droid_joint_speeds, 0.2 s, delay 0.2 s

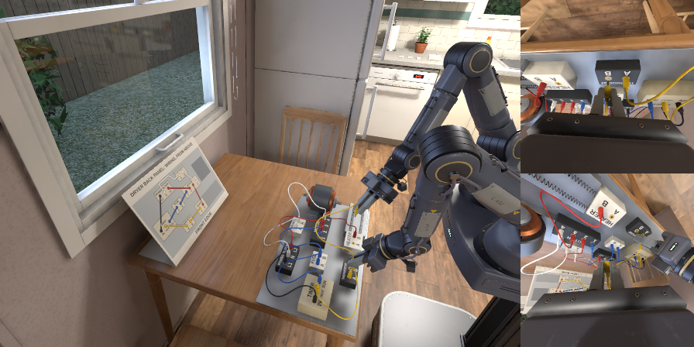R joints -37 49 -10 118 -5 -15 -11, 455 70 183, 46 44 -77, -69 73 1, 10. L joints 8 54 -6 130 -1 -43 -24, 438 196 70, 60 -10 -80, 15 99 -1, 11. Torso joints 574. Base. Camera 495 908 837, 29 -78 -56, -93 -36 2

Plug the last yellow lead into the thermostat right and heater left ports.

[0.00, 0.00, 0.00, 0.00, 0.00, 0.00, 0.00, 1.00, 0.03, 0.03, 0.00, -0.01, -0.03, -0.01, 0.00, 1.00, 0.000, 0.000, 0.000, 0.00]
